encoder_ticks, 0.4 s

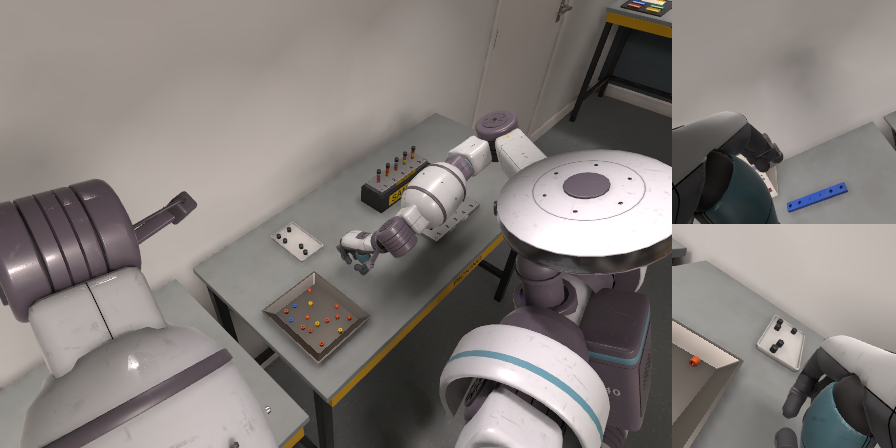R joints 104 55 -105 134 29 -85 102, 589 -173 57, 9 -2 -100, 97 -23 9, 4, tips 24 41 133, 27 75 135, 8 54 93. L joints 36 114 28 98 111 -89 18, 502 515 675, 0 0 -100, -100 0 0, 119, tips 21 14 152, 30 -130 154, 6 -130 154. Torso joints 480. Base. Camera 100 610 1130, 41 -59 -70, -83 -56 -2
3234,2671,854,3573,2374,1083,3209,4,24,41,133,27,75,135,8,54,93,2454,3341,2366,3163,3315,1039,2255,119,21,14,152,30,-130,154,6,-130,154,480,0,0,2048

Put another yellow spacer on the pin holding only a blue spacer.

3223,2519,870,3494,2391,1043,3243,4,24,41,133,27,75,135,8,54,92,2456,3341,2368,3162,3317,1038,2255,119,21,14,152,30,-130,154,6,-130,154,479,0,0,2048
